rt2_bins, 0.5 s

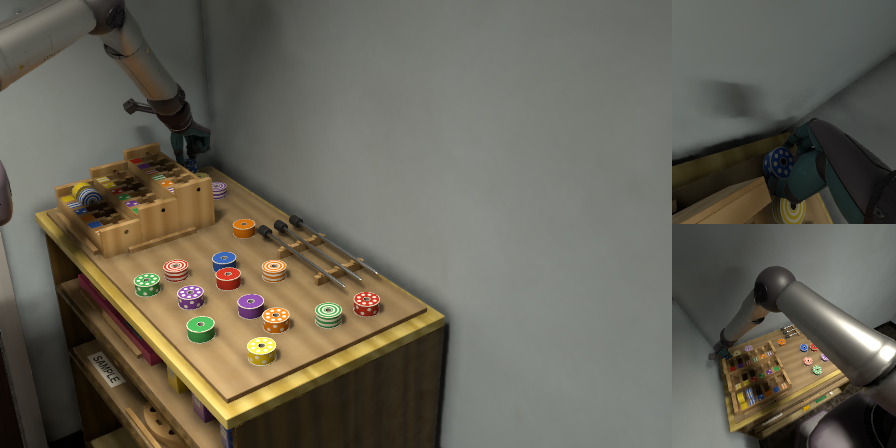R 654 360 43, 0 0 -100, 76 64 1, 27, tips 15 17 124, 15 74 125, 6 44 70, -10 40 62, -21 39 56. Base. Camera -114 -1224 784, 54 70 -46, 79 -61 0

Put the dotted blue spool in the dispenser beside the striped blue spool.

0 119 108 182 127 129 130 222 128 128 128 128 128 128 128 128 125 128 129 126 128 129 126 128 128 128
